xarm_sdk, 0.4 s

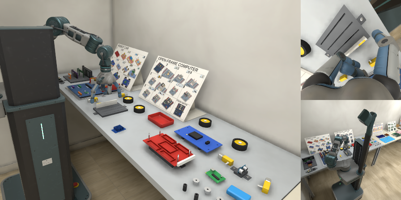R -159 -369 62, 0 0 -100, 100 0 0, 0, tips 0 22 129, 87 0 158, 0 -17 96, -87 0 158. Base. Camera -1248 165 558, 73 -57 -39, -60 -80 5
arm.set_servo_cartesian([-159.0, -369.0, 61.8, 180.0, 0.1, 90.1])
arm.set_gripper_position(0)
arm.move_thumb(0.0, 22.5, 128.9)
arm.move_index(87.2, 0.0, 157.7)
arm.move_middle(0.0, -17.3, 95.8)
arm.move_ring(-86.9, 0.0, 157.6)
base.move(0.0, 0.0, 0.0)

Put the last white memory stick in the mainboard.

arm.set_servo_cartesian([-158.4, -368.8, 43.2, 180.1, 0.1, 90.1])
arm.move_thumb(0.0, 30.8, 119.7)
arm.move_index(87.3, 0.0, 158.2)
arm.move_middle(0.0, -22.7, 96.4)
arm.move_ring(-86.8, 0.0, 157.8)
base.move(0.2, 0.0, 0.0)
